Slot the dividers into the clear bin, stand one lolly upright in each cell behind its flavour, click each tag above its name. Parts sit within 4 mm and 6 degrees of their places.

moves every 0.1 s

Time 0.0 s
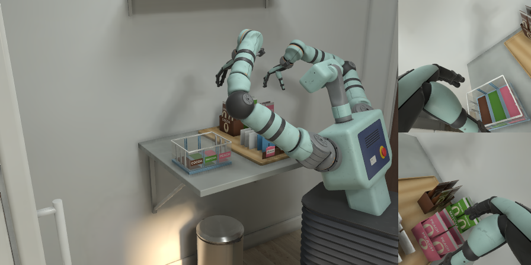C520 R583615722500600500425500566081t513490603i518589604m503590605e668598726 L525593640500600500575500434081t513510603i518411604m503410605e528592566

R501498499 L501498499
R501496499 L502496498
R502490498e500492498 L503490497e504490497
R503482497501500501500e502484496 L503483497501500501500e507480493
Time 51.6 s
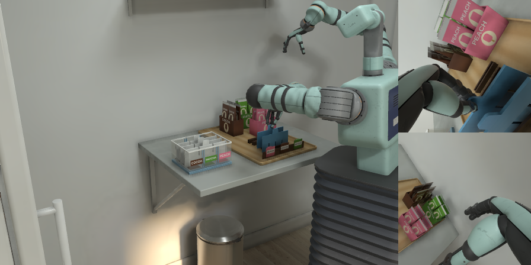C520 R605574724501600500430501571081t513490603i518589604m503590605e692554714 L575650688471595488550505414000t512469605i520457606m506456605e550598617

L495465496500503500500
L489457494500507499500
L483453491500511499500
L475456488500515499500i500502499
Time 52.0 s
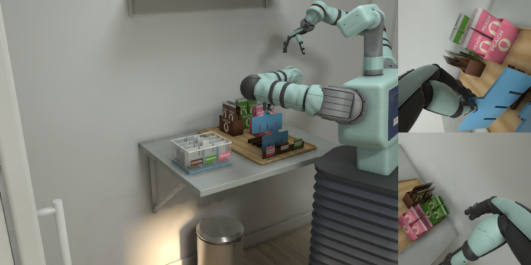C520 R605574724501600500430501571081t513490603i518589604m503590605e692554714 L569630685471595493538505408000t512469605i520458606m506456606e543589611

L468464485500518499500
L461476482500523498500
L456486480499526498500
L453493479499528498500
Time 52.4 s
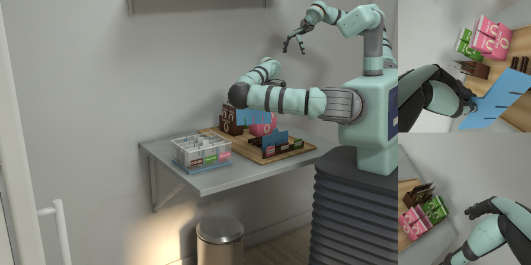C520 R605574724501600500430501571081t513490603i518589604m503590605e692554714 L551621677473596502503503400000t512469605i520458605m506456606e531590591

L453497479500529498500
L452499479500529498500
L452499480500529498500t503488496
L452499480500529498500
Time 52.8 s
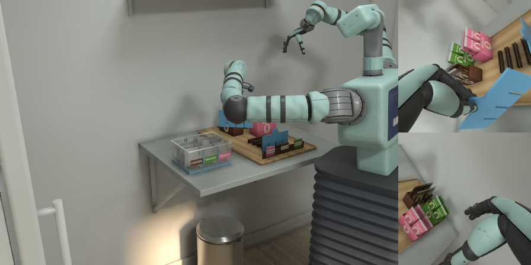C520 R605574724501600500430501571081t513490603i518589604m503590605e692554714 L530621668481597513460504408000t512469605i520458605m506456606e526597572

L452499480500528499500
L455499481500528499500
L459499483501526499500
L465502485501522499500
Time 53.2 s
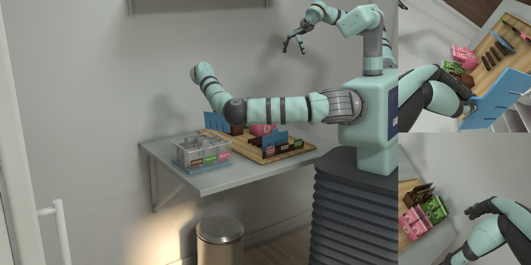C520 R605574724501600500430501571081t513490603i518589604m503590605e692554714 L513621660489597520430507429000t513469605i520458606m506456606e526599572

L472504488499519500500
L479506491499515500500
L486507493499510501500
L494504496499505501500
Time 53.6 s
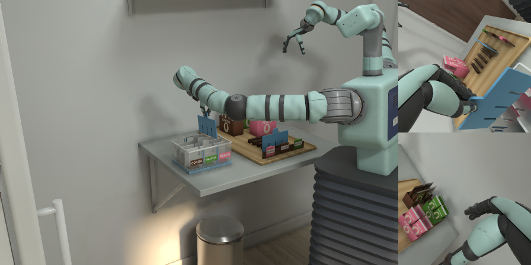C520 R605574724501600500430501571081t513490603i518589604m503590605e692554714 L502625656496597522416509447000t513469605i520458606m506456606e528598581

L499500498
hold
Li500501499
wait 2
L502499500
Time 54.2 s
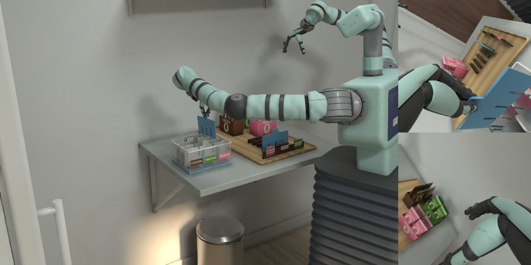C520 R605574724501600500430501571081t513490603i518589604m503590605e692554714 L502625656496597522416508447000t513469605i520458606m506456606e528598582

L503499500
hold
hold
hold
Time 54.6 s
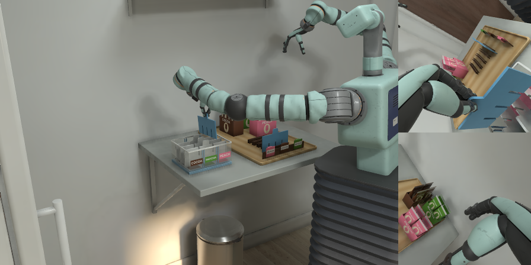C520 R605574724501600500430501571081t513490603i518589604m503590605e692554714 L502625656496597522416508447000t513469605i521458606m506456606e528598582

L503499498500498502500
L504501498499497503500
L503502498499498502500
L502504499500499501500
